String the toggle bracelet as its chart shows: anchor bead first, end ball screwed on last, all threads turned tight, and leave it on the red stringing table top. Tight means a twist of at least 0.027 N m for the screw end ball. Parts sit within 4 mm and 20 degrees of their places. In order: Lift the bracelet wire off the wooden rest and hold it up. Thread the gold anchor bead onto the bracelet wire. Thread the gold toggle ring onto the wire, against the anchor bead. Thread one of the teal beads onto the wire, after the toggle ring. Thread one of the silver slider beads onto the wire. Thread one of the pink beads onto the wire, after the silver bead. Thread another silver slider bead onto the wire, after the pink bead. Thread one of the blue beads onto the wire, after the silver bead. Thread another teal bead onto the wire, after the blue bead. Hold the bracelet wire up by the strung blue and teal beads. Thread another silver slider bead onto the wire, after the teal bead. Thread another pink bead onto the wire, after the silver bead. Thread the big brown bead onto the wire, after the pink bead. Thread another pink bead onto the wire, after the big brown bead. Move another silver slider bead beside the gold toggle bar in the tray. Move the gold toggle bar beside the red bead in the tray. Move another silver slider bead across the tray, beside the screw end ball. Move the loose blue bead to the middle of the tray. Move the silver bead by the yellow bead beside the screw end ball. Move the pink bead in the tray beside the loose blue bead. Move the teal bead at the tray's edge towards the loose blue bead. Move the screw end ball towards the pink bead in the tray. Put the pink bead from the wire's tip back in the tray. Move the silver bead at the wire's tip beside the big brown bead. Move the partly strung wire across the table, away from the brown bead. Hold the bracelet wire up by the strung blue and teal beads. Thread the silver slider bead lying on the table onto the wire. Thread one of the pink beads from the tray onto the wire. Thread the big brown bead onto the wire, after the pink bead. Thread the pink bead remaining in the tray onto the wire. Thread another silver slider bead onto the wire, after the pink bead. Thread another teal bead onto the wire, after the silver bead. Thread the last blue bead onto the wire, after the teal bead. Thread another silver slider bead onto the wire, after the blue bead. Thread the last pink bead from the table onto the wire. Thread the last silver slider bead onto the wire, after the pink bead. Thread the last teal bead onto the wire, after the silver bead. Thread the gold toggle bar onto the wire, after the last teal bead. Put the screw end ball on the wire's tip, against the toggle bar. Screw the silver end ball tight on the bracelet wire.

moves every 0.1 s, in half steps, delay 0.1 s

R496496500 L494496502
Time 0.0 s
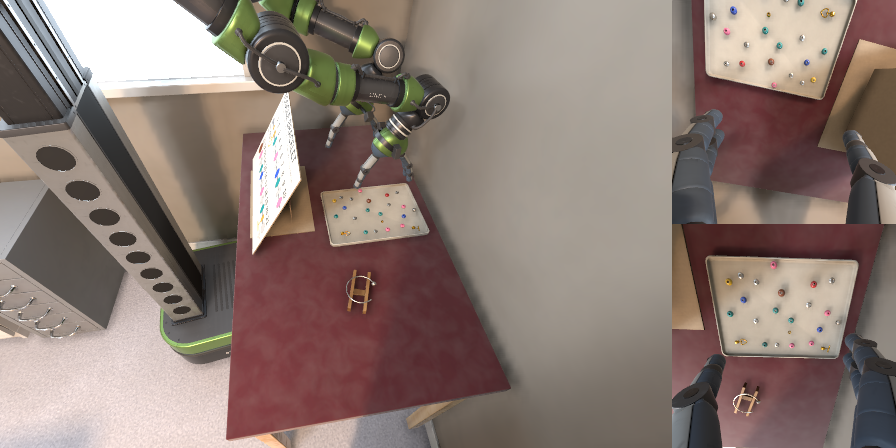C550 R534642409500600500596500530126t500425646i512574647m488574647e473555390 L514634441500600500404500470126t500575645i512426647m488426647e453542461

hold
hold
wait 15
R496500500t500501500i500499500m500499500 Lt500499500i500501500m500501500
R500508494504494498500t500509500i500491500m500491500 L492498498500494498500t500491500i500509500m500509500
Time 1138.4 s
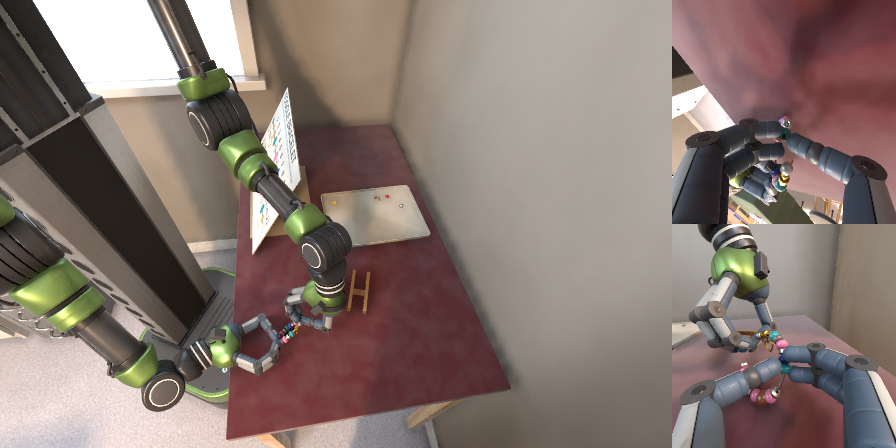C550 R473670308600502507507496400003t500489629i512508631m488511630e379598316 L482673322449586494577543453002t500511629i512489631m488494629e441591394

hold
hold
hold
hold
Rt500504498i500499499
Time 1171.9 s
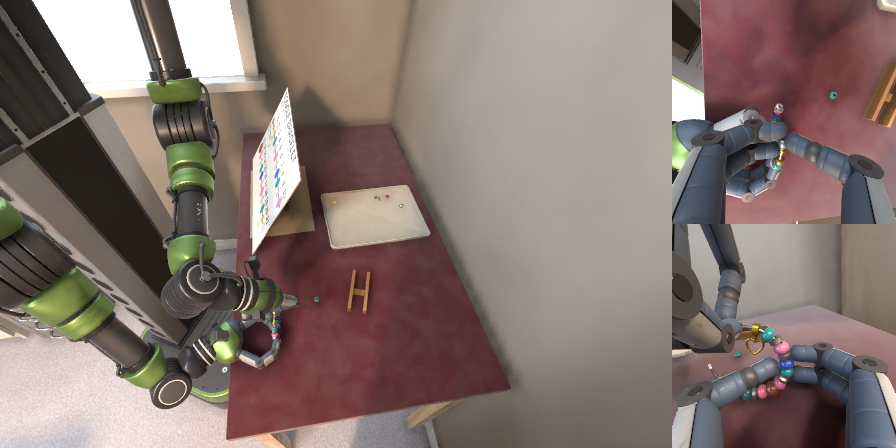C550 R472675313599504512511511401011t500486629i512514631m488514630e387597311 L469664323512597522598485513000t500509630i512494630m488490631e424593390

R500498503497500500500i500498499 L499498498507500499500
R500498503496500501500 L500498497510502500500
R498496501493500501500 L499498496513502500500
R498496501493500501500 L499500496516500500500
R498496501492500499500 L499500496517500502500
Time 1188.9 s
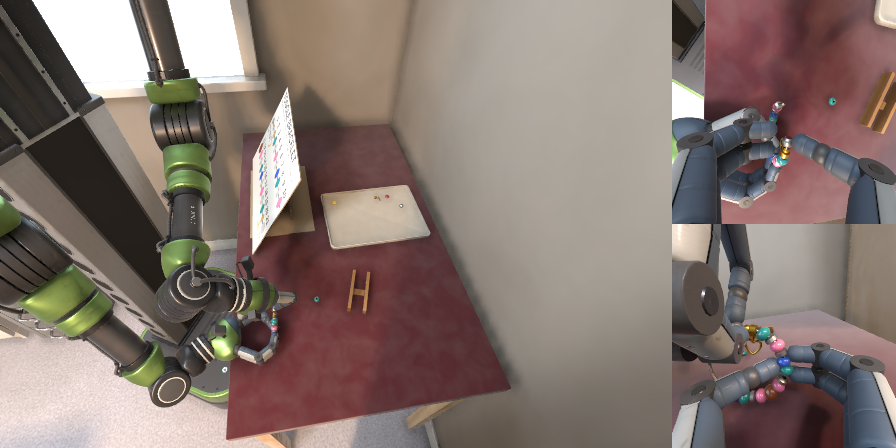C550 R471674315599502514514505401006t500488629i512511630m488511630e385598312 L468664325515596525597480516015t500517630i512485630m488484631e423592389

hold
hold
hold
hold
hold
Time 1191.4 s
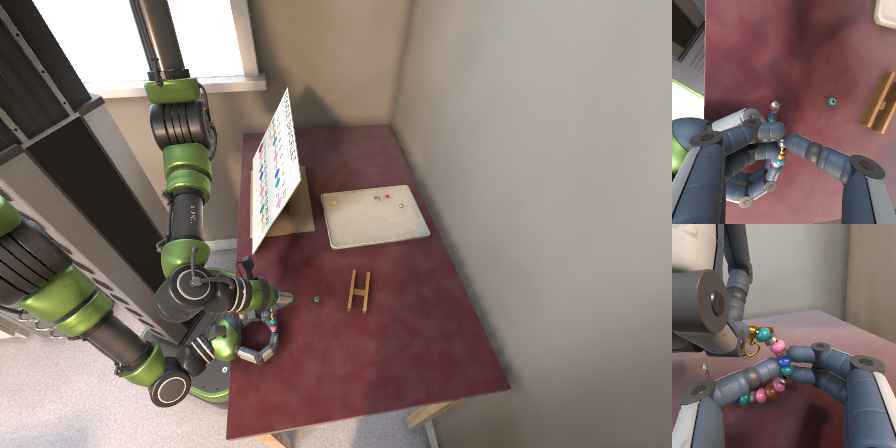C550 R471674315599502515514505401006t500488629i512512630m488511630e385598312 L468664325515596525597480516001t500510629i512493630m488490631e423592389

L500498500506500501500t500498499
R498496501t500504498i500496499 L500496500507500502500i500500501
L499496498507500502500
R498494501 L500496500506500501500
Rt500503498i500496498 Li500500499
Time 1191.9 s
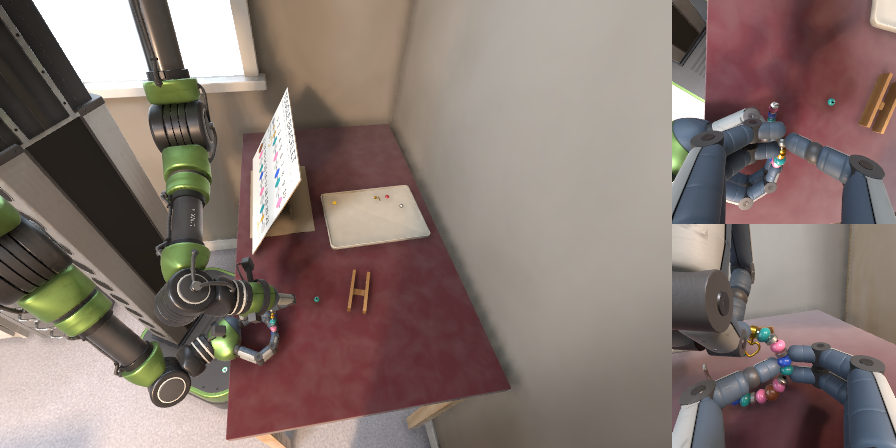C550 R471673315599502515514505401006t500488629i512512631m488512630e384598312 L468664324514595528597481516001t500509629i512493630m488490631e424592387

hold
L498498501
hold
Rt500503499
hold
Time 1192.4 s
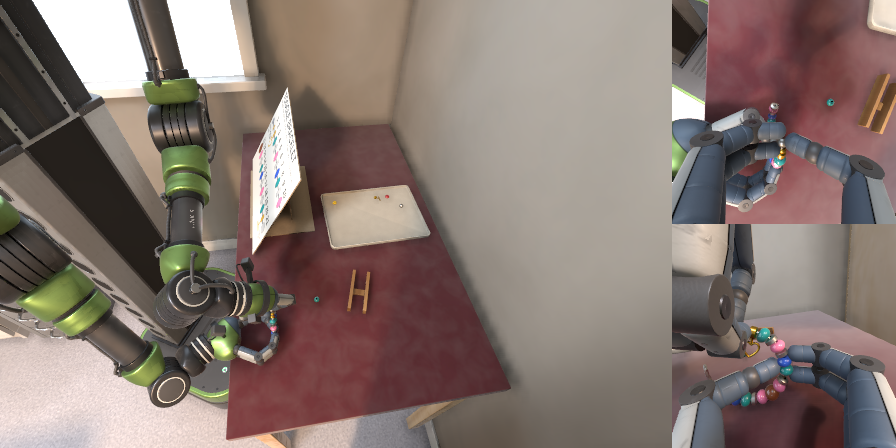C550 R471673315599502515514505401006t500488629i512512631m488512630e384598313 L468663324515594530597480515001t500509629i512493629m488490631e424591386

hold
hold
hold
hold
Lt500499499m500502499
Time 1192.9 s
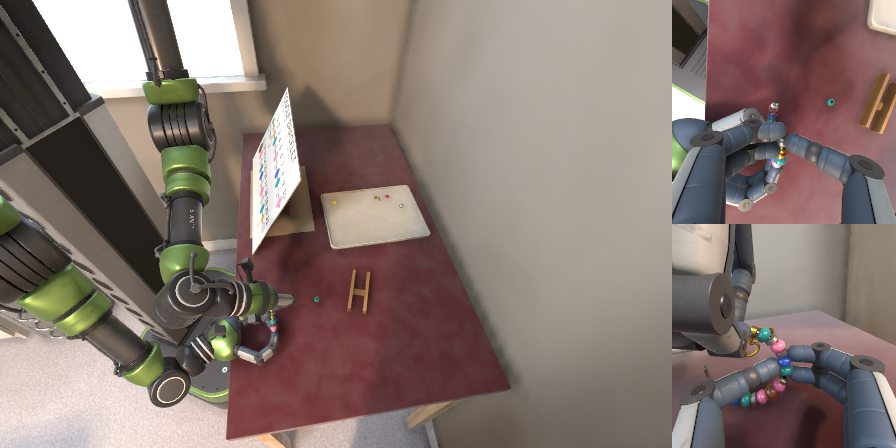C550 R471673315599502515514505401006t500488629i512512631m488511630e384598313 L468663324515594530597480515001t500509629i512493629m488490631e424591386

Lt500499500m500501500
Lt500502500i500498500m500498500
Lt500503500i500497500m500497500
Lt500505500i500495500m500496500
Lt500507500i500493501m500494500
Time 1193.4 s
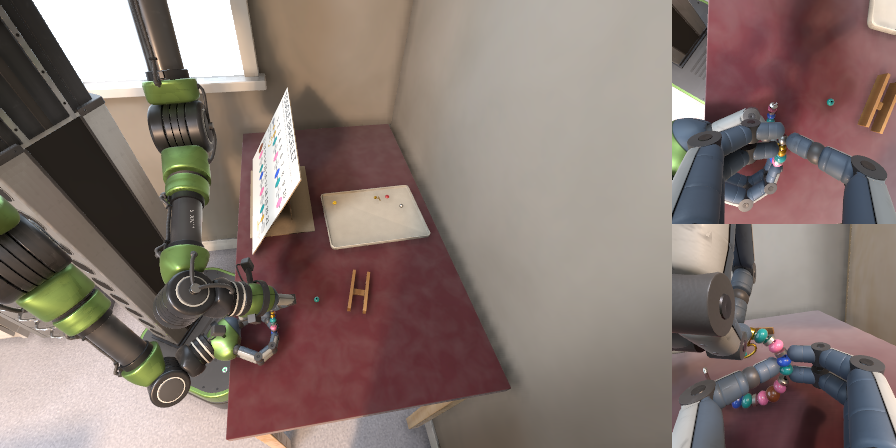C550 R471673315599501515514505401006t500488629i512512631m488511630e384598313 L468663324515594530597480515004t500511629i512492629m488488631e424591386

Lt500505500i500494501m500496500
Li500495501
hold
Lm500500499
hold
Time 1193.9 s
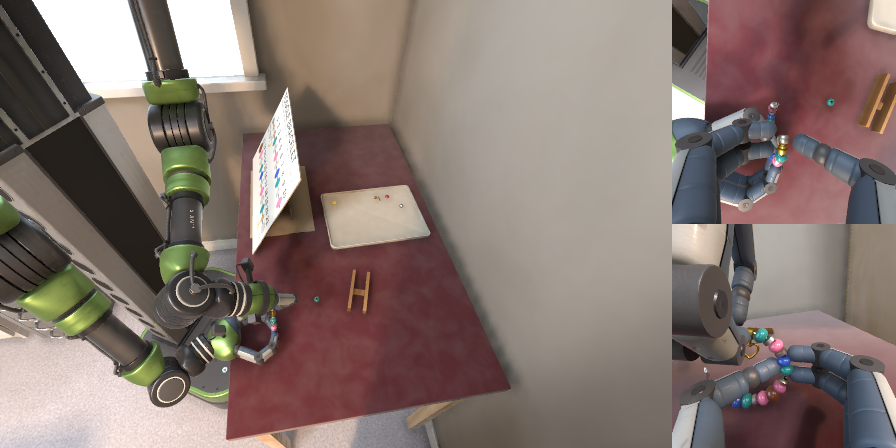C550 R471673315599502515514505401006t500488629i512512631m488511630e384598313 L468663324515594530597480515016t500517629i512484630m488483631e424591386

hold
hold
hold
hold
hold
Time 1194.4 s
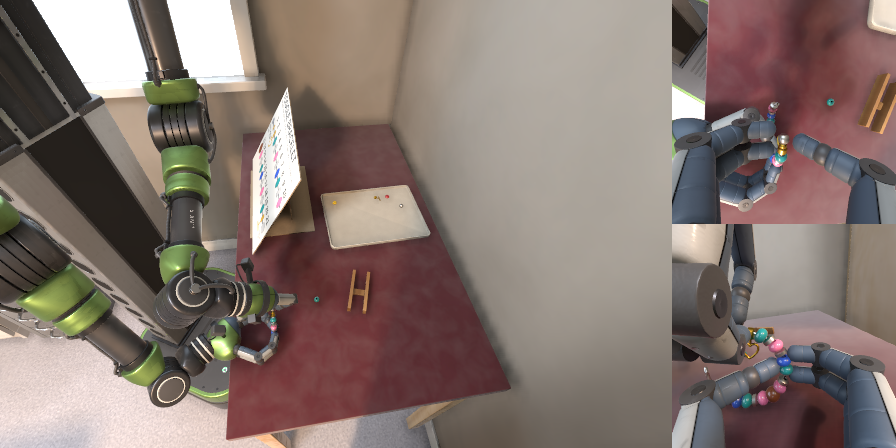C550 R471673315599502515514505401006t500488629i512512631m488511630e384598313 L468663324515594530597480515016t500517629i512484631m488484630e424591386

hold
hold
hold
hold
hold
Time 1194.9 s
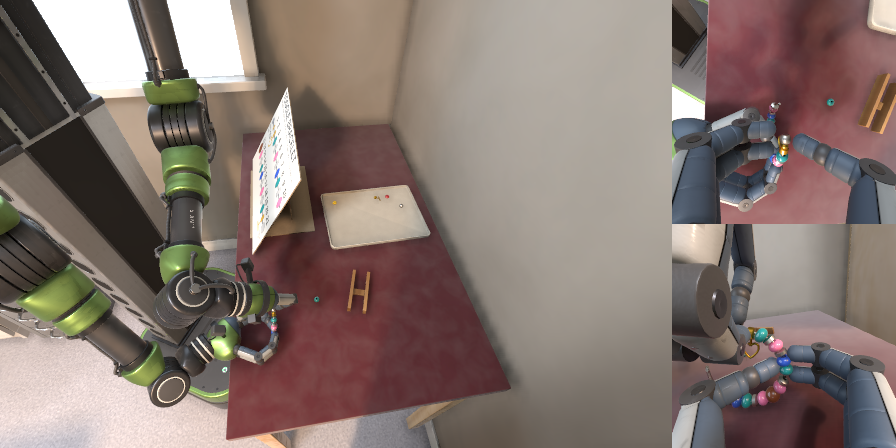C550 R471673315599502515514505401006t500488629i512512631m488511630e384598313 L468663324515594530597480515016t500517629i512484631m488484630e424591386

hold
hold
hold
hold
hold
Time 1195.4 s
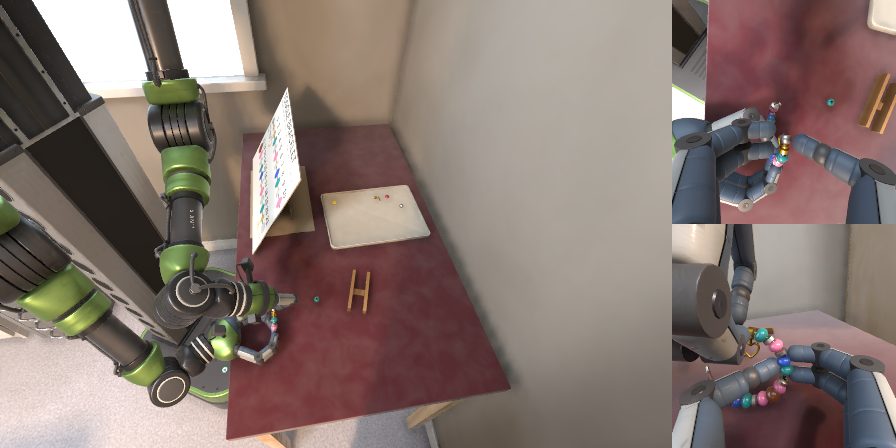C550 R471673315599502515514505401006t500488629i512512631m488511630e384598313 L468663324515594530597480515016t500517629i512484631m488484630e424591386

hold
hold
hold
hold
hold
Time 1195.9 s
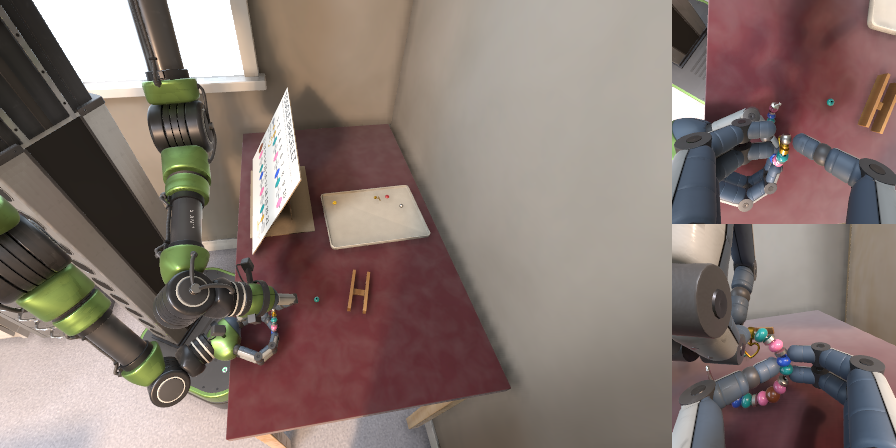C550 R471673315599502515514505401006t500488629i512512631m488511630e384598313 L468663324515594530597480515016t500517629i512484631m488484630e424591386

hold
hold
hold
hold
hold
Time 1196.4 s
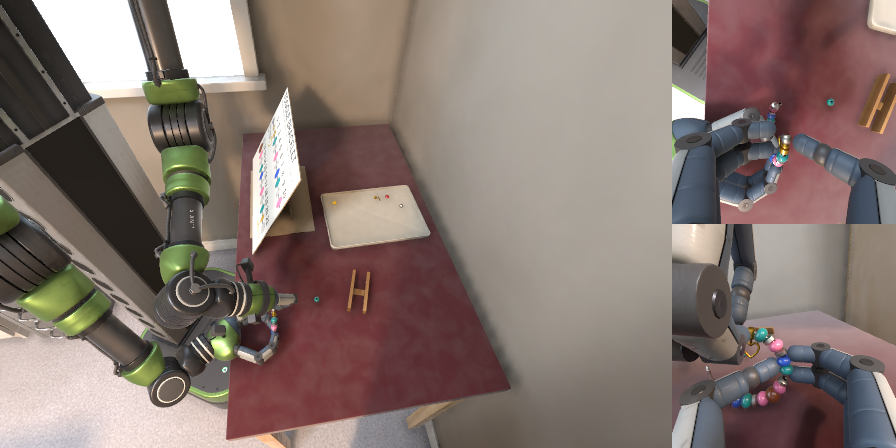C550 R471673315599502515514505401006t500488629i512512631m488511630e384598313 L468663324515594530597480515016t500517629i512484631m488484630e424591386

hold
hold
hold
hold
hold
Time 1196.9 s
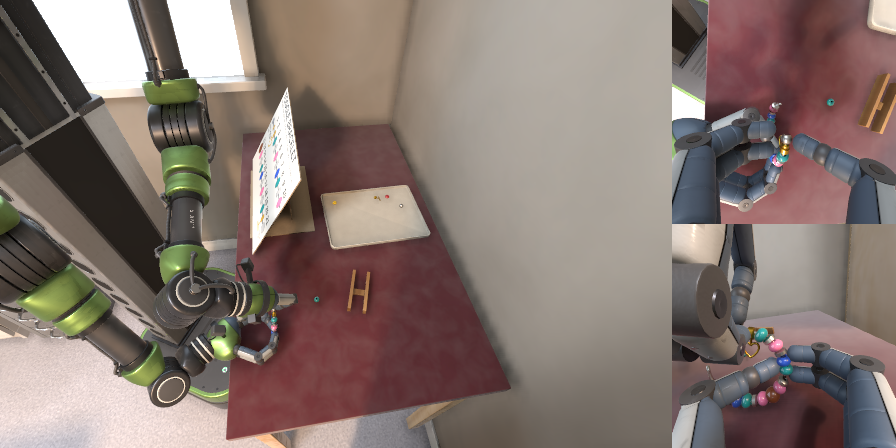C550 R471673315599502515514505401006t500488629i512512631m488511630e384598313 L468663324515594530597480515016t500517629i512484631m488484630e424591386

hold
hold
hold
hold
hold
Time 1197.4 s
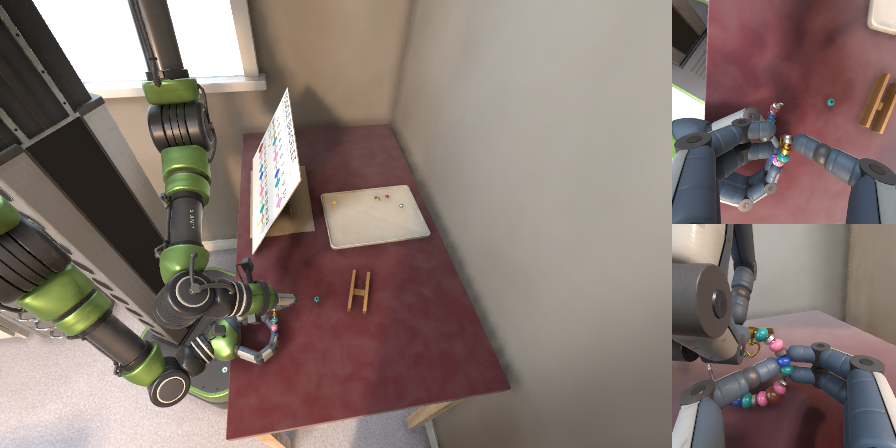C550 R471673315599502515514505401006t500488629i512512631m488511630e384598313 L468663324515594530597480515016t500517629i512484631m488484630e424591386

hold
hold
hold
hold
hold
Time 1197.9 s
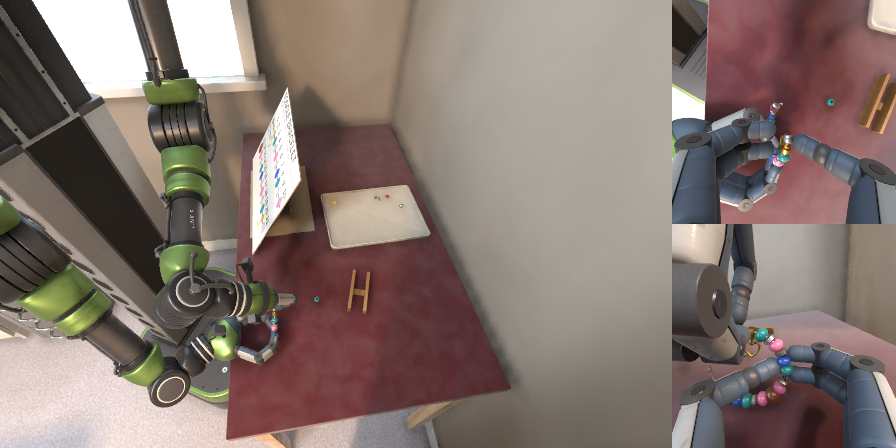C550 R471673315599502515514505401006t500488629i512512631m488511630e384598313 L468663324515594530597480515016t500517629i512484631m488484630e424591386

hold
hold
hold
hold
hold
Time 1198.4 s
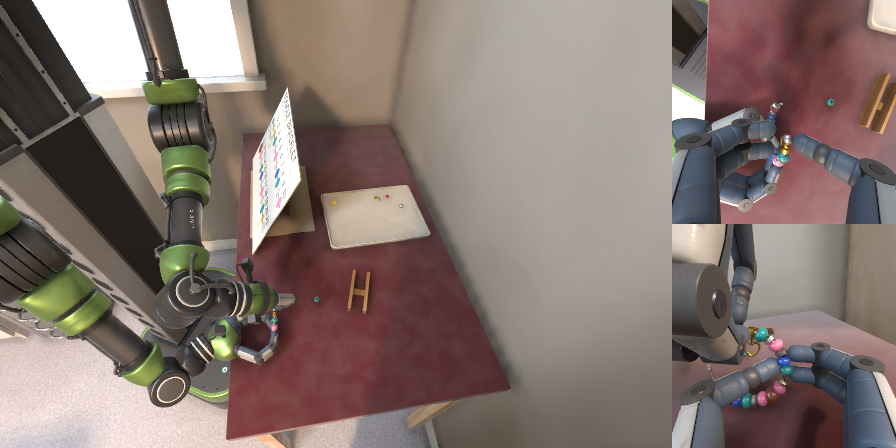C550 R471673315599502515514505401006t500488629i512512631m488511630e384598313 L468663324515594530597480515016t500517629i512484631m488484630e424591386

hold
hold
hold
hold
hold
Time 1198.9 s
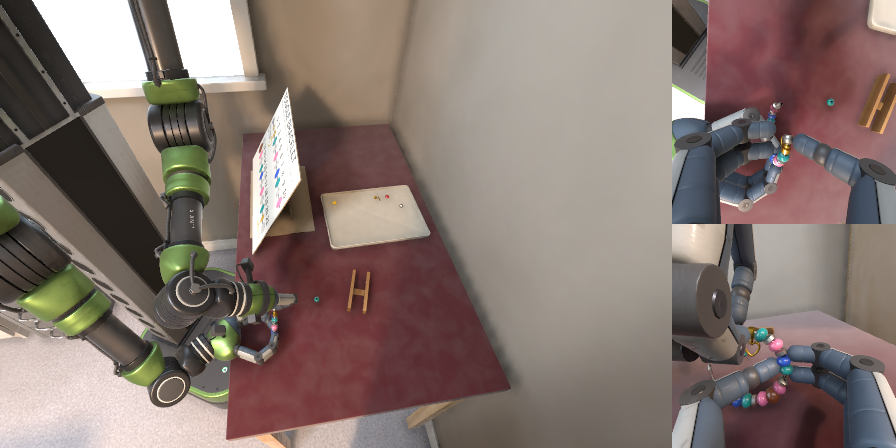C550 R471673315599502515514505401006t500488629i512512631m488511630e384598313 L468663324515594530597480515016t500517629i512484631m488484630e424591386

hold
hold
hold
hold
hold
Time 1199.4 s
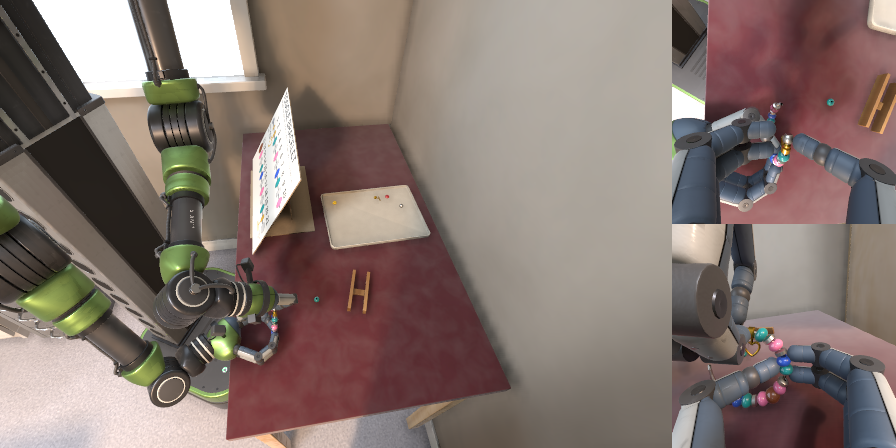C550 R471673315599502515514505401006t500488629i512512631m488511630e384598313 L468663324515594530597480515016t500517629i512484631m488484630e424591386

hold
hold
hold
hold
hold
